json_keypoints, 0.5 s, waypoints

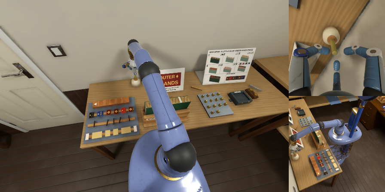R 742 93 959, 19 2 -98, 98 -1 19, 39, tips 0 -28 133, 24 14 132, -24 13 133. Base. Head -10 54. Camera 12 138 1596, 58 -10 -81, -18 -98 0
{"arm": {"points": [719.4, 90.0, 1077.0, 713.1, 93.1, 953.6, 771.1, 92.7, 964.8], "thumb": [0.0, -27.9, 132.8], "index": [23.6, 13.8, 132.2], "middle": [-23.8, 13.5, 132.5]}, "base": [0.0, 0.0, 0.000], "head": [-0.176, 0.941]}

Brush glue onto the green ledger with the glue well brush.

{"arm": {"points": [720.3, 85.2, 1002.0, 720.8, 88.2, 880.0, 765.1, 87.9, 888.5], "thumb": [0.0, -21.4, 130.0], "index": [15.1, 8.8, 128.6], "middle": [-14.8, 8.7, 128.5]}, "base": [0.2, 0.0, 0.000]}
